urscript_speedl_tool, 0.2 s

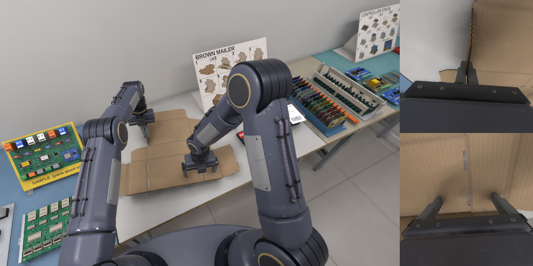R 0 730 364, 0 100 0, 98 0 19, 110. L -250 710 545, 7 96 -28, 98 -2 20, 3. Base. Head -10 52. Camera 1544, 0 79 62, 100 0 0

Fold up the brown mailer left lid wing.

speedl(in_tool([0.000, 0.000, 0.000, 0.00, 0.00, 0.00]), a=5) # right
rq_move(0) # right
speedl(in_tool([0.000, 0.000, 0.000, 0.00, 0.00, 0.00]), a=5) # left
rq_move(255) # left
set_base([0.000, 0.000, 0.00])
set_head([0.00, 0.00])
